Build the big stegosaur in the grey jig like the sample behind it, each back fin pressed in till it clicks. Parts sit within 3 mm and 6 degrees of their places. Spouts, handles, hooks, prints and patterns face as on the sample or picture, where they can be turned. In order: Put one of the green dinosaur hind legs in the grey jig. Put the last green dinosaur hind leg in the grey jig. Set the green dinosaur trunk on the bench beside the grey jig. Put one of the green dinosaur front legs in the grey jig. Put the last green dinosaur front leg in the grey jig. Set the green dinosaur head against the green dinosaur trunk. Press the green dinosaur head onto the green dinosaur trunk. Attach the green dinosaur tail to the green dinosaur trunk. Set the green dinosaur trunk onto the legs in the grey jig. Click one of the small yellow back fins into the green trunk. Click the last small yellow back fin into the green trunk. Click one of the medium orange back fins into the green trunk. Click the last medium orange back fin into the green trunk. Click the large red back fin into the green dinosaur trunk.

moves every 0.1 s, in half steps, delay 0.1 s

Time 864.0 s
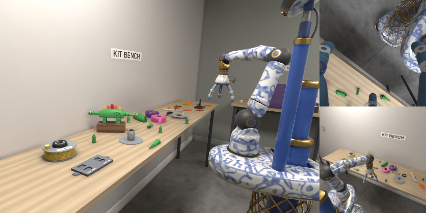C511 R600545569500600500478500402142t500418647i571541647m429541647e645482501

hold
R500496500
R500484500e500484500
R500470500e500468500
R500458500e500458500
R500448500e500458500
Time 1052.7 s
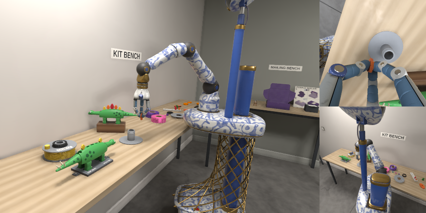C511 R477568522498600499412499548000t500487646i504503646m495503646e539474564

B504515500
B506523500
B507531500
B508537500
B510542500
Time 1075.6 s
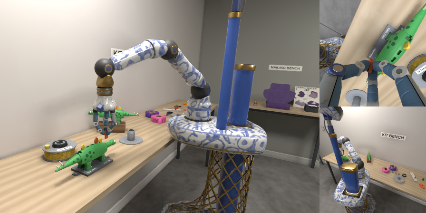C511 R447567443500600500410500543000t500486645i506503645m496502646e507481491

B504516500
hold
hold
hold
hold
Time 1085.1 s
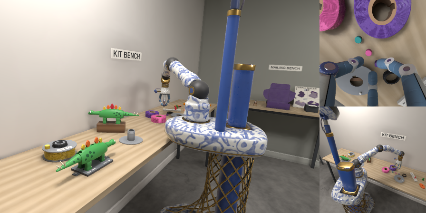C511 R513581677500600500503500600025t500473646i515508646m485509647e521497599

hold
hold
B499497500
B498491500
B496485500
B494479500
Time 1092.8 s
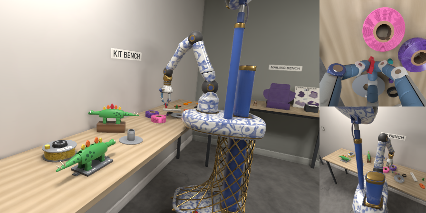C511 R514573634501600501454500589000t500486645i505502646m495502645e557452597

R464494369497482499500
R465492370497484499500
R463492371497484499500
R461494372497484499500
R463494371498482501500
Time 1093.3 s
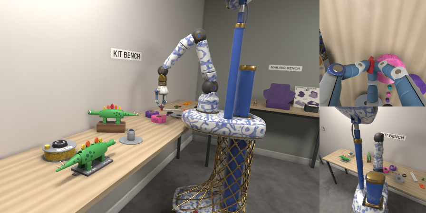C511 R505571603502600501442500582000t500486645i505502646m495502645e560451590

R463494371498482501500
R462494370496484500500
R460494371496484500500
R460494371497482499500
R462494370498482501500
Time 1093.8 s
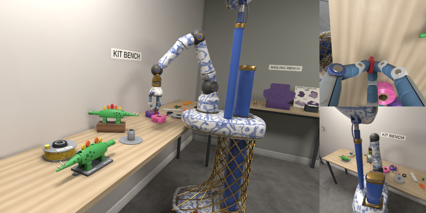C511 R494569565502600501429501570000t500486645i505502646m495502645e554454577

R463494371498484501500
R463494371497484499500
R462496370497482499500
R462496370498482501500
R463494371498484501500
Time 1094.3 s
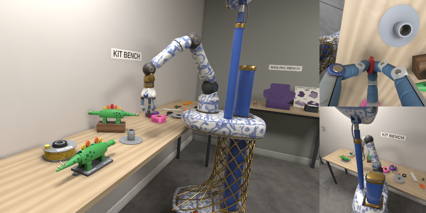C511 R485568530503600501418502558000t500486645i505502646m495502645e545464562

R464494378497484502500
R466496388496484500500
R474498416497488499500
R482500445498492501500
R489498474
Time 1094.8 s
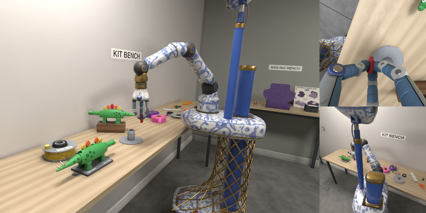C511 R477567505503600500412502548000t500486645i505502646m495502645e537477550

R496498493
hold
hold
hold
B501505500
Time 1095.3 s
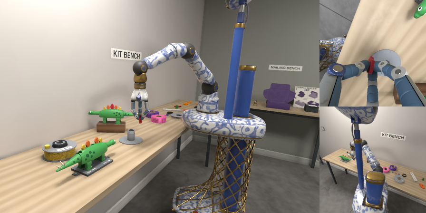C511 R477566504502600500412502547000t500486645i505502646m495502645e537477549

B503513500
B506522500
B508530500
B510537500
B512543500
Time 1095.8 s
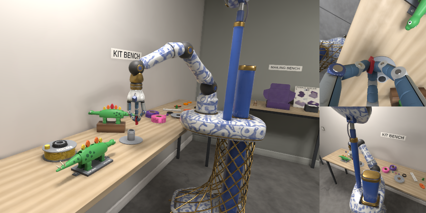C511 R472566494502600500412502547000t500486645i505502646m495502645e533477542

B514548500
B514552500
B514554500
B514553500
B514552500
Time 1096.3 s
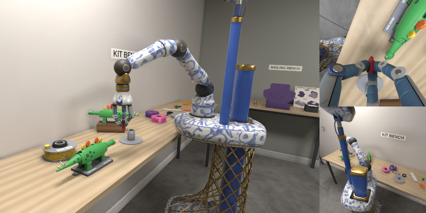C511 R458566467502600500412502547000t500486645i505502646m495502645e518477512

B513548500
B512544500
B510537500
B508530500
B506522500
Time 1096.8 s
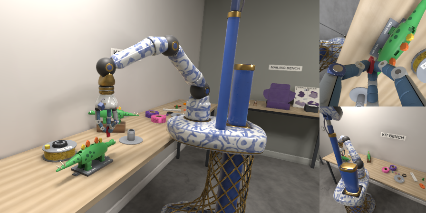C511 R448567446502600500412502547000t500486645i505502646m495502645e508477492

B504514500
hold
hold
hold
hold
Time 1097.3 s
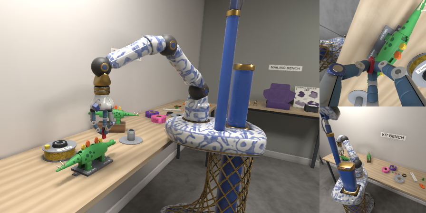C511 R446566443502600500412502547000t500486645i505502646m495502645e506477489

hold
hold
R482500508501500502500
R460502514502498503500
R442508520503496505500
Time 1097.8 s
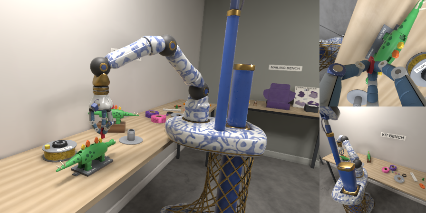C511 R444566444502600500412501547000t500486645i505502646m495502645e505478489

R439516522503498505500
R456526516501498506500
R479532508
R495520503
R498506501500500500500
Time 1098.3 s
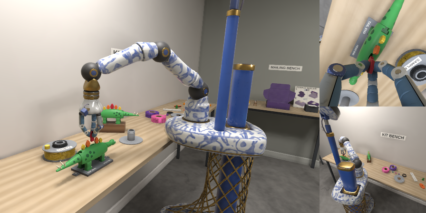C511 R432573448498600502411497545000t500486645i505502646m495502645e499485488

hold
hold
hold
R501504502
R499508503502500499500
R499508503
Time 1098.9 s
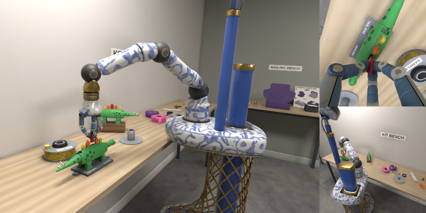C511 R432573449498600502411497545000t500486645i505502646m495502645e498486488

R501508502
R501508502
R500508500
R500508500
R500508500
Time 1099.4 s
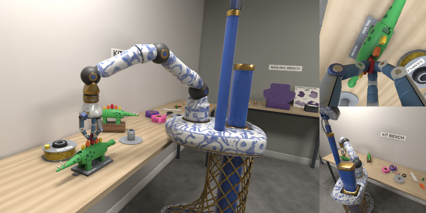C511 R432576449499600503411497545000t500486645i505502646m495502645e498487488

R500510500
R500510500
R500510500
R500510500
R501510502
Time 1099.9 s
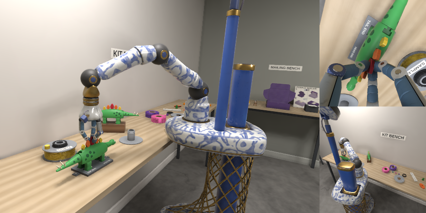C511 R432578449498600503411497545000t500486645i504502646m495502645e498487488

R501512502
R500512500
R500512500t500528481i464479461
hold
hold
R500510500
R500506500
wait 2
Rt500496498i492496492m507496493
Rt500486498i509506500m490506501
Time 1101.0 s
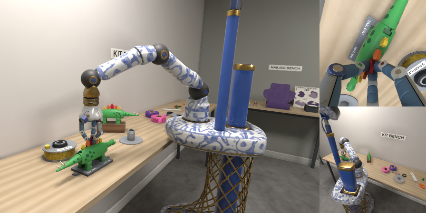C511 R432578449498600503411497545000t500486644i504502646m495502645e497488488

Rt500488496i510506501
Rt500486497
Rt500495502i506504502
Rt500500505
Ri501501500
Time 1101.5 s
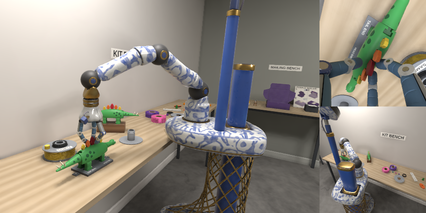C511 R432579449499600503411497545026t500470642i514508646m485508646e497488487

Rt500503503
hold
hold
hold
R500484500t500502500i507504500m493504500
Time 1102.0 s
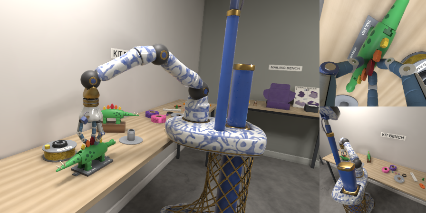C511 R432579449499600503411497545024t500474647i515509646m485508646e497488487

R500464500t500501500
R500442500t500501500
R500428500
R500422500
R498424501
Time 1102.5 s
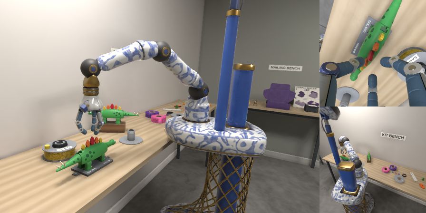C511 R432566449498600503411497545034t500475647i521513646m478512646e499484489

R498438501
R500458500
R500480500
R500494500
hold
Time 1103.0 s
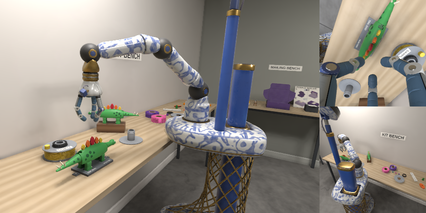C511 R432554449498600503411497546034t500475647i521513646m478512646e501481490

hold
hold
hold
hold
hold
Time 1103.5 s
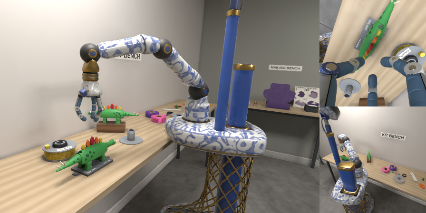C511 R432554449499600503411497546034t500475647i521513646m478512646e501481490

hold
hold
hold
hold
hold
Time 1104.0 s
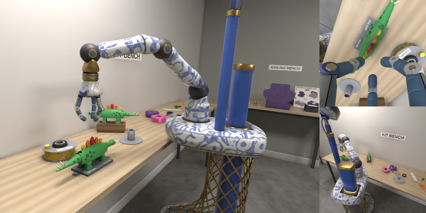C511 R432554449499600503411497546034t500475647i521513646m478512646e501481490

done
